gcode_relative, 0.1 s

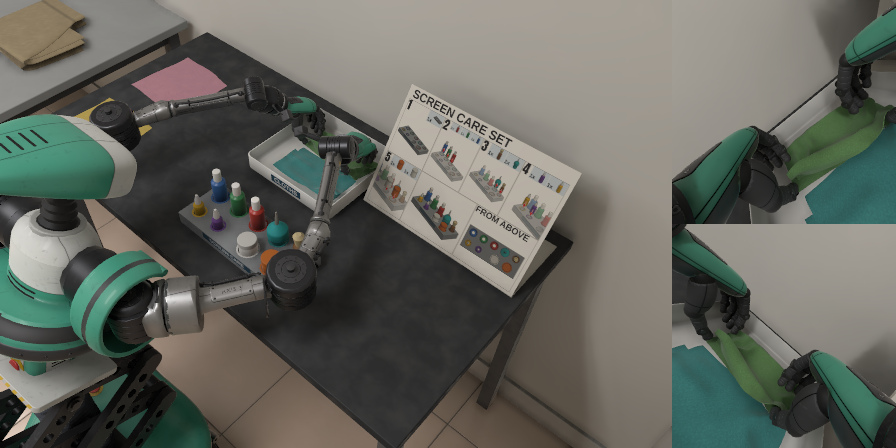R 778 -221 33, 15 11 -98, 97 17 17, 30, tips 14 24 125, 21 69 125, 4 69 125, -12 70 121, -28 72 110. L 807 -68 26, 13 -14 -98, -96 24 -17, 30, tips 15 -24 125, 21 -69 126, 4 -70 126, -13 -70 122, -27 -72 109. Base. Camera -159 -912 1124, 52 41 -75, 62 -78 1

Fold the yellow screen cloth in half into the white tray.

T1 G91 G1 X0.0 Y0.0 Z3.0 A0.0 B0.0 C0.0 S30.6
T2 G91 G1 X-0.8 Y-0.6 Z3.0 A0.0 B0.0 C0.0 S30.7
T2 M100 (index) 0.0 -0.9 0.0
